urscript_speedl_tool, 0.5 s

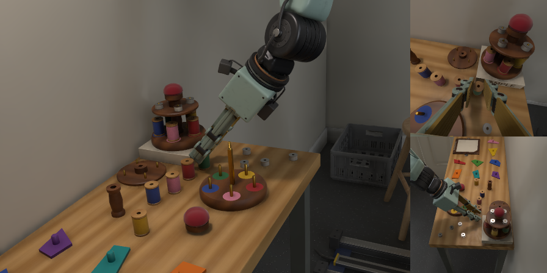R -44 439 952, -58 76 29, 45 0 89, 28. Camera 487, -4 39 92, 100 9 0

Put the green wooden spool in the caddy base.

speedl(in_tool([0.014, -0.019, -0.048, -0.08, 0.01, 0.09]), a=5)
rq_move(229)
